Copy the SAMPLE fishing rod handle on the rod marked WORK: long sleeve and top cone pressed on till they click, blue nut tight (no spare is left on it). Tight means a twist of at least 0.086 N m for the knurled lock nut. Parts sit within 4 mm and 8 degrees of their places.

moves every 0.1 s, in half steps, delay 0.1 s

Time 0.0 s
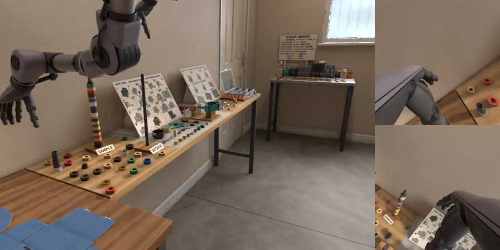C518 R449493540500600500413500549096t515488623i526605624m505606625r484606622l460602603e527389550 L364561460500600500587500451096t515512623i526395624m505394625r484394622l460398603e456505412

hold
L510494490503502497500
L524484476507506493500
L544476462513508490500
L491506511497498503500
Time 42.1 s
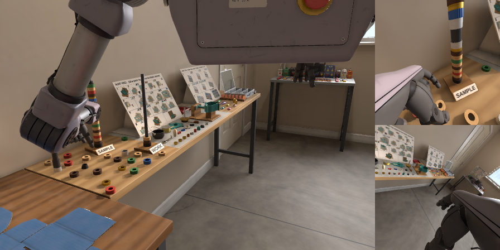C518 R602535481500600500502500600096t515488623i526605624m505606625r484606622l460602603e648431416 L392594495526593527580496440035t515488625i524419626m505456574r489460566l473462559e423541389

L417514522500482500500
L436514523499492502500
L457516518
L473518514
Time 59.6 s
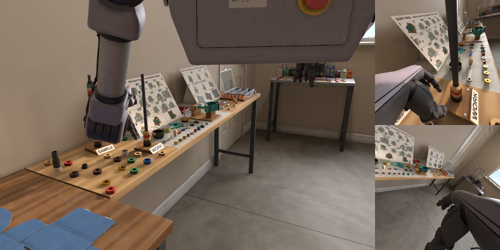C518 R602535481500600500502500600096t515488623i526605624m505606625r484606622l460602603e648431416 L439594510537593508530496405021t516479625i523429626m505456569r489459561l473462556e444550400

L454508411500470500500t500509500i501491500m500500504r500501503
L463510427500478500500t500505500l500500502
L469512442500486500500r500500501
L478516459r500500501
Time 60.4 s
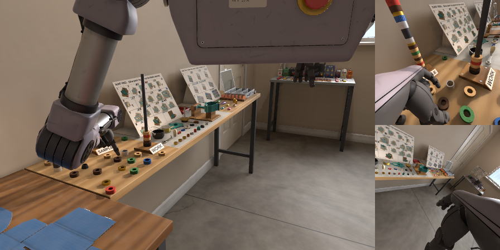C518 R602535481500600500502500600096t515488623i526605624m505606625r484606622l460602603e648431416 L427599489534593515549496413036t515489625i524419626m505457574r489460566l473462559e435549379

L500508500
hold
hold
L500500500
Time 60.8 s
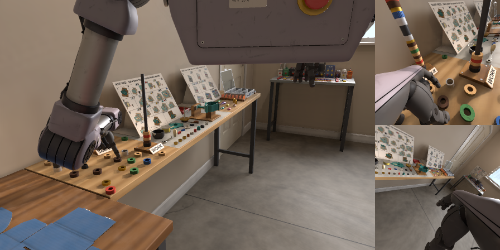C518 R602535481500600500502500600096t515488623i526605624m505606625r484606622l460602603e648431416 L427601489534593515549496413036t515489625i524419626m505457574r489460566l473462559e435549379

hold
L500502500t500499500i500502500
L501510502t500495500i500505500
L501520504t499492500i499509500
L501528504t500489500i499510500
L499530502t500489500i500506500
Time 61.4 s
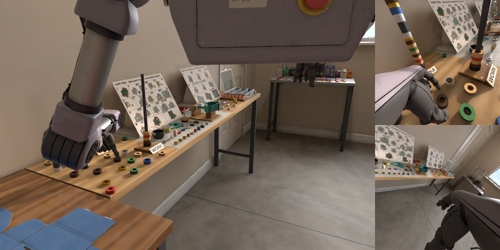C518 R602535481500600500502500600096t515488623i526605624m505606625r484606622l460602603e648431416 L427605489534593515549496413025t515482625i523427626m505457574r489460566l473462559e437550380

L498522501t500492500i499506500
L500514500t500497500i500505500
L500508500i500504499
Lt500494498i499507498m500500499r500500499l500500499
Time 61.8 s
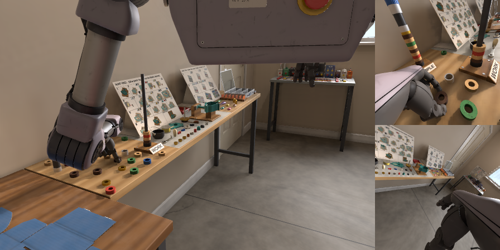C518 R602535481500600500502500600096t515488623i526605624m505606625r484606622l460602603e648431416 L427608490534593515549496413016t515475625i522433626m505457574r489460566l473462559e438551381

Lt501489497i499510497m500500497r500500497l500500497
Lt501487497i499510497
L500500500m500500497r500500497
L500492500i499510497m500500497r500500497l500500498
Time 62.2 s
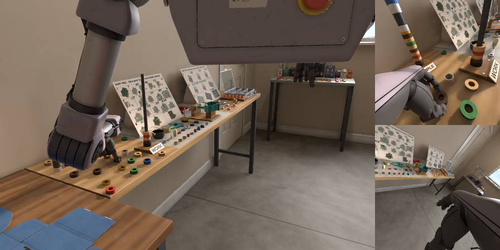C518 R602535481500600500502500600096t515488623i526605624m505606625r484606622l460602603e648431416 L427608489534593515549496413014t515474624i522434625m505456571r489460563l473462557e438551381

L500480500500502500500t501491498i499508498m500500497l500500498
L501462504500504500500t501495499i499505499m500500497r500500497l500500498
L500446508500508500500t502496499i500504499m500500497l500499498
L499422513500514500500r500499498
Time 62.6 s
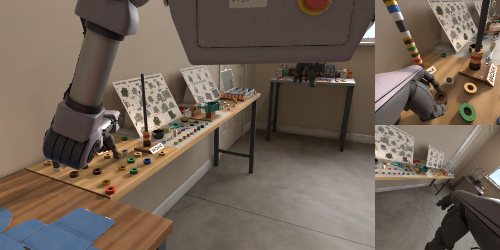C518 R602535481500600500502500600096t515488623i526605624m505606625r484606622l460602603e648431416 L427601490535593514546496412014t514474624i522433625m505456567r489460559l473462554e435549381

L501406518500518500500t502495499i500505499r500498499
L502396522500520500500t501494499
L504392528499522498500t501493499i500506499m500499500
L502394529499524498500t500492498i499508498m500499499r500500499l500499499
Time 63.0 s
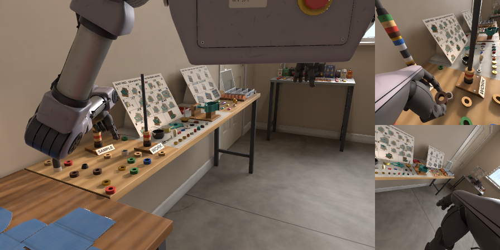C518 R602535481500600500502500600096t515488623i526605624m505606625r484606622l460602603e648431416 L428579494536593509533496406014t515474624i522433626m505456566r488458558l473461553e424543385

L502396529500522500500t501491498m500499498r500499498
L504394528500520500500t501490498i499510497l500499498
L504394530499518498500t502492499i499509498m500500498
L505394532499512498500t502496500i500505499m500500499
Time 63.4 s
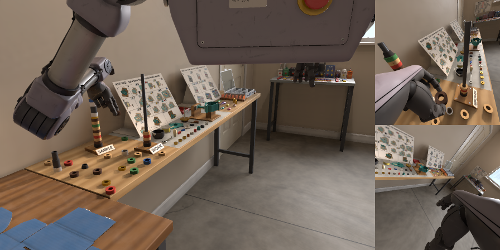C518 R602535481500600500502500600096t515488623i526605624m505606625r484606622l460602603e648431416 L429557500537593504519496402014t514474624i522434625m505455564r488457557l472460552e416535395

L509396531500506500500t502496499m500500501r500501501l500500501
L518400532t502497499i500504499m500500502r500501502
L525406537t501496499m500501503l500501502
L539416543r500501502l500501502
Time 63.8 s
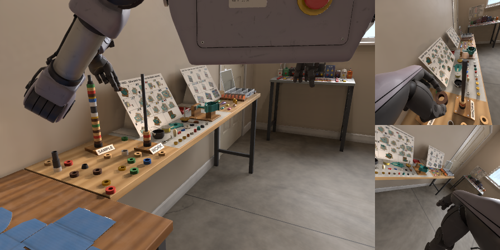C518 R602535481500600500502500600096t515488623i526605624m505606625r484606622l460602603e648431416 L432535507537593503516496401015t515475624i522434626m505456565r488458558l472461553e419530410

L552432545t500495499m500501502
L565454544t500494499m500500501
L570478540
L561494532t501494499i499506499
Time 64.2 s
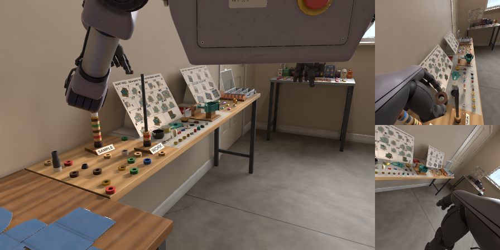C518 R602535481500600500502500600096t515488623i526605624m505606625r484606622l460602603e648431416 L445525517538593503516496401014t514474624i522433626m505456567r488459559l473461554e437531428

L546502524t501495499i499505499m500500499l500500499
L532504516
L519504509t502496500i500504499
L507502504m500500501l500500501
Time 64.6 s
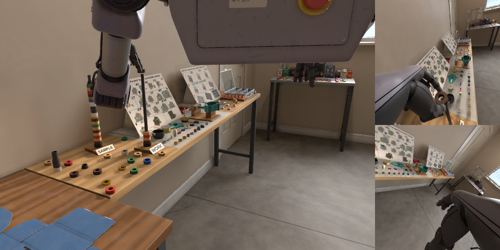C518 R602535481500600500502500600096t515488623i526605624m505606625r484606622l460602603e648431416 L452525520537593502516496401014t515474624i522433626m505456566r488459559l473461553e447532433

Lr500500501
L500500500t501496499
Lt500496499
Lt500497499i500503499m500500501
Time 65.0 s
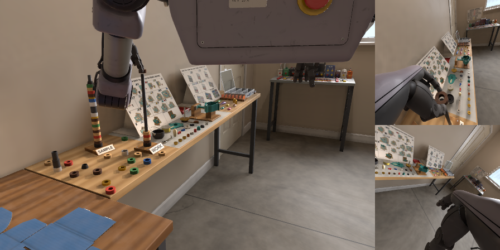C518 R602535481500600500502500600096t515488623i526605624m505606625r484606622l460602603e648431416 L453525521537593503516496401015t515475625i522433626m505456567r488459560l473461554e447532433

L498502501r500500501l500500501
L498504499t501496499m500500501
L498508499i500504499
L499516498t501495499i500505499
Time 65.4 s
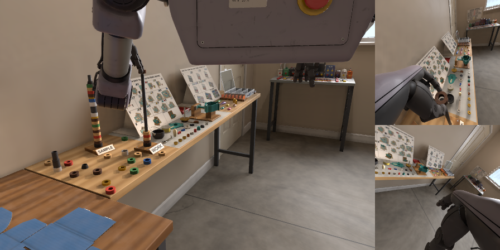C518 R602535481500600500502500600096t515488623i526605624m505606625r484606622l460602603e648431416 L452526520537593503516496401015t515474624i522433626m505456568r489459561l473461555e447532432

L500532500m500500499r500500499l500500499
L502548499
L502570499t500495499
L500592500
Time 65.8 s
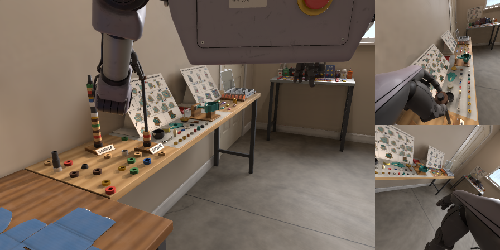C518 R602535481500600500502500600096t515488623i526605624m505606625r484606622l460602603e648431416 L453536520537593502516496401015t515474624i522433626m505456568r488459560l473461554e448536428

L500602500
L500604500t501494499i499506499m500500499r500499499l500500499
L500600500t502492498i500508498m500499498r500499498
L500600500t502491498i499509498m500500497r500499498l500499498
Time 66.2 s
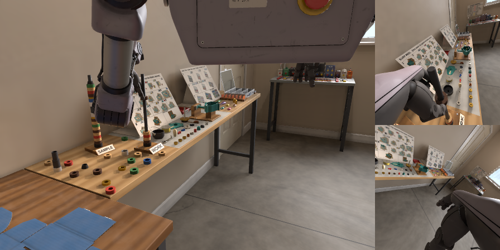C518 R602535481500600500502500600096t515488623i526605624m505606625r484606622l460602603e648431416 L452558520538593502516496401014t514474624i522434626m505456567r488458559l473461554e450543420

L500602500m500500497r500499497
L499600498m500499498l500499498
L499588498m500499498
L500574500t501492499i499508498
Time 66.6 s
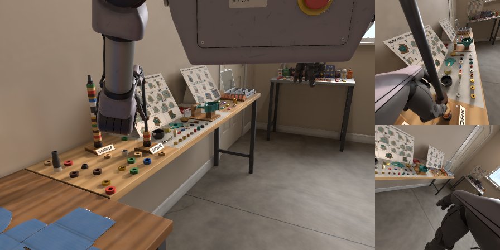C518 R602535481500600500502500600096t515488623i526605624m505606625r484606622l460602603e648431416 L452579520538593502516496401014t515474624i522434626m505455564r488457556l472460552e452546416

L500556500t501493499i499507498
L500536500t501494499m500500501
L500518500t502496499i500504499m500501502r500501501l500500501
Lt502497499m500501503r500501502l500501502
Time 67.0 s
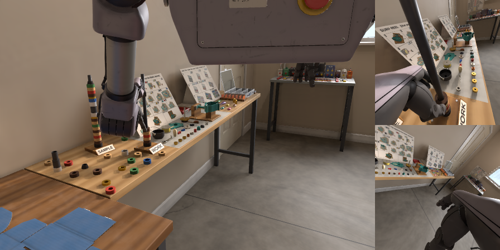C518 R602535481500600500502500600096t515488623i526605624m505606625r484606622l460602603e648431416 L452588520538593502516496401015t514474624i522434626m505455564r488457556l472460551e454546415

Li500503499m500501503r500501503l500501503
Lt501495499i500504499m500500503r500501503
Lt501496499i500503499r500500501
Lt500499500i500501500m500500499r500500499l500500499
L496500499t500501500i500500501
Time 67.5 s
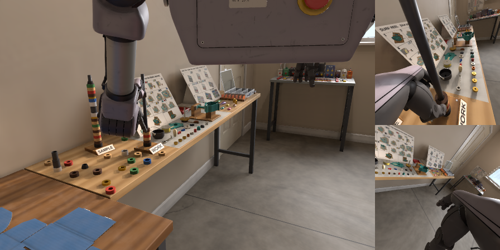C518 R602535481500600500502500600096t515488623i526605624m505606625r484606622l460602603e648431416 L452588520537593503516496401015t515475624i522433626m505456567r488458559l473461554e454547415

L485502500i500499500
L472508496t500501500
L450512485500496500500t500502500i500499499
L430516472500492500500t500505500i501495500m500500503r500501503l500501502
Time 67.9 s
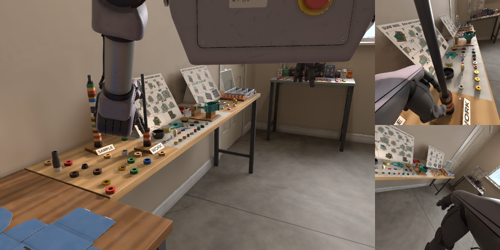C518 R602535481500600500502500600096t515488623i526605624m505606625r484606622l460602603e648431416 L446589519537593503517496402017t515476624i522432626m505456566r488459558l473461553e449546414

L416518455500486500500t500508500i501492500m500500506r500501505l500501504
L412518440500484500500t500510500i501490500m500500506r500501506l500501505
L417518434500484500500t500509500i501491500m500500505
L421516435500486500500t500505500m500500503r500500503l500500503
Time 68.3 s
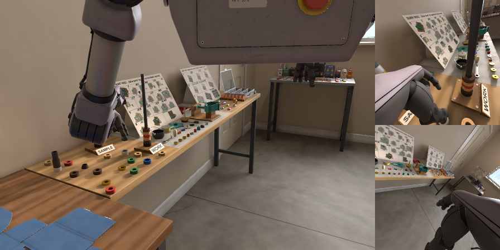C518 R602535481500600500502500600096t515488623i526605624m505606625r484606622l460602603e648431416 L428593508537593507528496404032t515486624i523422626m505456572r489460564l473462558e436546401

L432516444500490500500
L448518457500494500500
L466520470
L478522481
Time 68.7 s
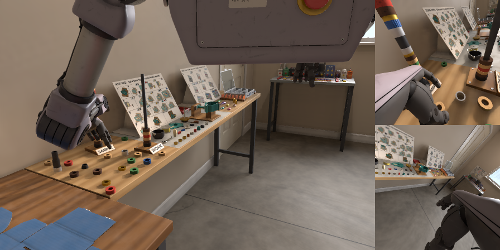C518 R602535481500600500502500600096t515488623i526605624m505606625r484606622l460602603e648431416 L416597498536593509533496406035t515488624i524419626m505456574r489460566l473462560e427543392

L490520493
L498514499
L500510500
L500508500
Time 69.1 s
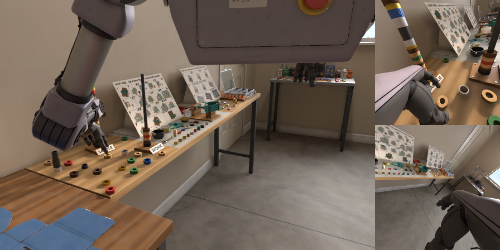C518 R602535481500600500502500600096t515488623i526605624m505606625r484606622l460602603e648431416 L415600497536593509533496406035t515488624i524419626m505456574r489460566l473462560e427543391

hold
hold
hold
L499510502t500497500i500502500
L499520504t500494500i500505500
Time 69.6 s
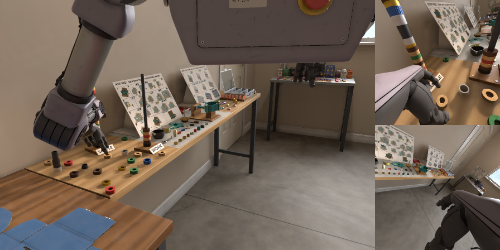C518 R602535481500600500502500600096t515488623i526605624m505606625r484606622l460602603e648431416 L415601497536593509533496406035t515488624i524419626m505456574r489460566l473462560e427544392

L500528506t500491500i499508500
L499530504t500489500i499510500
L499524502t500493500
L500514500t500497500i499505499l500500499
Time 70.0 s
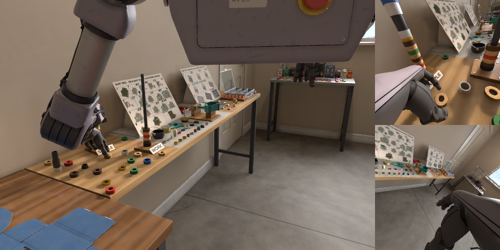C518 R602535481500600500502500600096t515488623i526605624m505606625r484606622l460602603e648431416 L415607498537593509533496406021t515478624i523428626m505456574r489460566l473462560e430544395

Lt500502500i500501500l500501500
L500502500t500499500i500503500
Lt500501500i500500501
Lt500494499i499505499m500500499r500500499l500500499
Lt500489498i499509497m500500497r500500497l500500498
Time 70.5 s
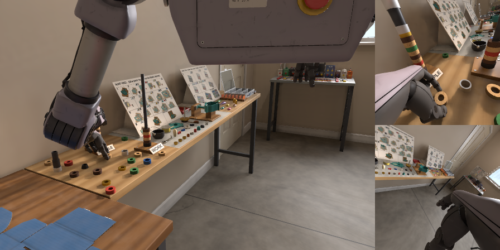C518 R602535481500600500502500600096t515488623i526605624m505606625r484606622l460602603e648431416 L415608498536593509533496406018t515477624i522432626m505456574r489460566l473463560e430545395

L500500500t501487498i499511497l500500497
L500492500t501492499i500506499m500500497r500500497
L500480500m500500497r500500497l500500497
L502462501t501494499i499507498m500500497
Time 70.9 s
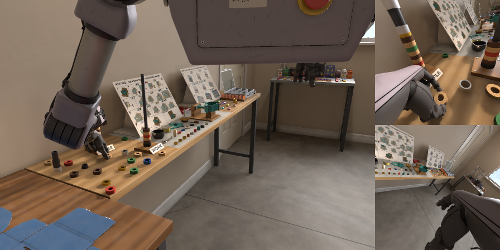C518 R602535481500600500502500600096t515488623i526605624m505606625r484606622l460602603e648431416 L415607498536593509533496406014t515474624i522434626m505456570r489460562l473463557e429544395

L505446503m500500497r500500497l500500498
L508424506m500500497r500499497l500499498
L513406509t501492498i499508498m500500497l500499498
L515396510t502490498i499509498m500500497r500499498l500499498
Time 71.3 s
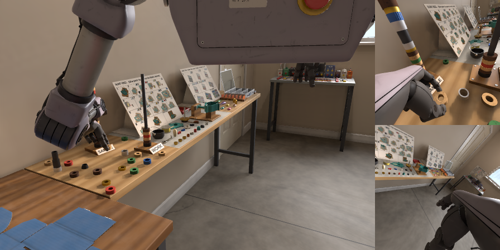C518 R602535481500600500502500600096t515488623i526605624m505606625r484606622l460602603e648431416 L416593499536593509533496406014t514474624i522434625m505456566r488459559l473462554e425542392

L520396511i499510497r500499498l500499498
L520396513499500498500t502489498i499511497m500499498
L521396515r500499499l500499499
L521396515499502498500
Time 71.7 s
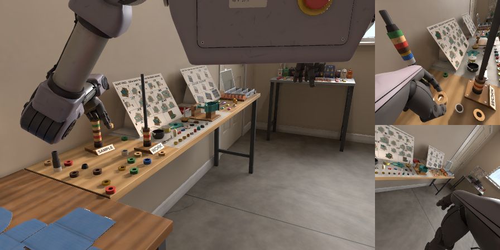C518 R602535481500600500502500600096t515488623i526605624m505606625r484606622l460602603e648431416 L420571501536593509534496406014t515474624i522434625m505456564r488458556l473461552e419538393

L523394514500504500500
L525396516500508500500t502491498i499509498l500499499
L528398517499510498500t502492498i499508498
L533398522499510498500t502493498i499507498l500499500
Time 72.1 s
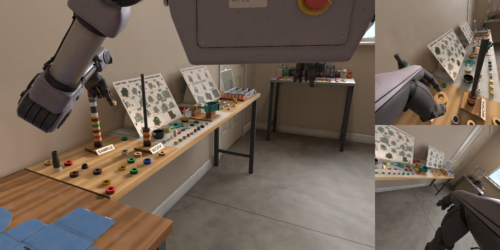C518 R602535481500600500502500600096t515488623i526605624m505606625r484606622l460602603e648431416 L426548504537593508530496405014t515474624i522434626m505455563r488457556l472460551e416532402

L539406526498510501500t502494499i500506499m500500501r500500501l500500501
L555414534498512501500t502495499m500500502l500501502
L568430541500512500500t501491499i499509498
L571458544500510500500t501492499i499508498m500500501
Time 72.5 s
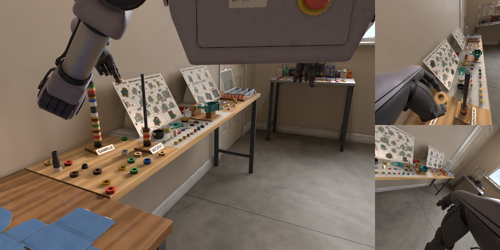C518 R602535481500600500502500600096t515488623i526605624m505606625r484606622l460602603e648431416 L435529511537593505523496403015t516475624i522434626m505455564r488457557l472461552e427531420

L570478540500508500500t501493499i500506498
L560494535500506500500t501495499i499504499r500501501
L548502528500504500500t501496499i500503499m500501502r500501502l500500501
L532504518t501497499m500501503r500501503l500500502
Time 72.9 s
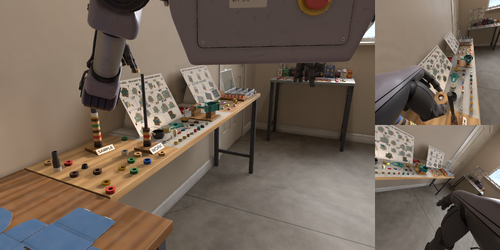C518 R602535481500600500502500600096t515488623i526605624m505606625r484606622l460602603e648431416 L449525519538593503517496402015t515475625i522434626m505455565r488458558l473461553e444532432

L518504512t501498499i500503499m500501504r500501503l500501503
Lr500501503
L502500501t501493499i499507499
Lt501488498i499510497m500500498r500499499l500500499
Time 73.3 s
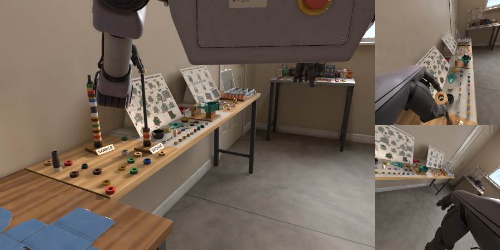C518 R602535481500600500502500600096t515488623i526605624m505606625r484606622l460602603e648431416 L453525521538593502517496402015t515475624i522434626m505457569r489459561l473462555e447532433

Lt501487498i499511497m500500497r500500497l500500498
Lt501490498i499510497r500500497
L500502500t502492498i500507498m500500497r500499497l500499498
L498506499t502494499i500506499m500499498
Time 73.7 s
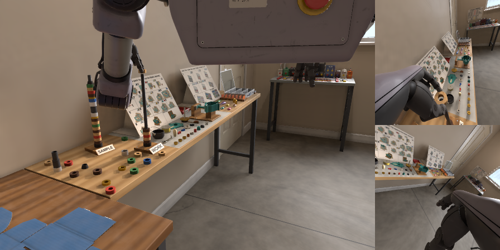C518 R602535481500600500502500600096t515488623i526605624m505606625r484606622l460602603e648431416 L453525521538593502517496402014t515474624i522434626m505457566r488459559l473462554e447532433

L499512498t502495499i500504499m500499500r500499500
L500520500t501496499m500500502r500501502l500500501
L500540500t501497499i500504499m500500503r500501503l500501502
L500562500i500503499m500501503r500501503l500501503
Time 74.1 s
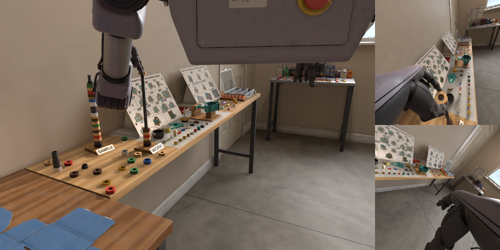C518 R602535481500600500502500600096t515488623i526605624m505606625r484606622l460602603e648431416 L453529521538593503517496402015t515475624i522434626m505456566r488458559l473461553e447534431

L500586500t501494499i500505499
L500606500t501491499i499509498l500499500
L500612500t501489498i499511497m500499498r500499498l500499498
L500612500t501487497i499512496m500500497
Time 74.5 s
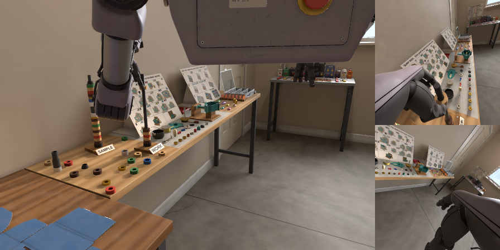C518 R602535481500600500502500600096t515488623i526605624m505606625r484606622l460602603e648431416 L453548521538593502517495402014t515475624i522434626m505457569r489459561l473461555e449541423

L500610500t501490498i499509498r500499497l500499498
L500610500t501492498i499506498m500500497r500499497l500499498
L500602500t502494499i500505499m500499499r500500499l500500499
L500590500t502495499i500504499m500499501r500501501l500501501
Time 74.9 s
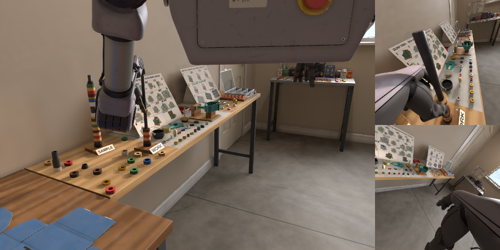C518 R602535481500600500502500600096t515488623i526605624m505606625r484606622l460602603e648431416 L453572521538593502517495401014t515474624i522434626m505456565r488458557l472460552e452545417

L500564500t502496499m500500503r500501503
L500540500t501496499l500501502
L500520500i500504499m500501502r500500502
Lt500493499i499506499m500500501
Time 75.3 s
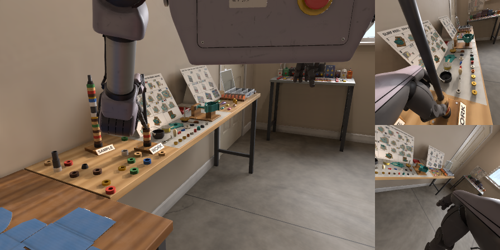C518 R602535481500600500502500600096t515488623i526605624m505606625r484606622l460602603e648431416 L453584521538593502517496402015t516475624i522434626m505456567r488459560l473461554e454546416

Lt500491498i499508498m500500499r500500499
Lt501490498i499509498m500499498r500500498l500499498
Lt501494499i500505499m500500498l500499499
Lt501498500i500502500m500500501r500500501l500500499
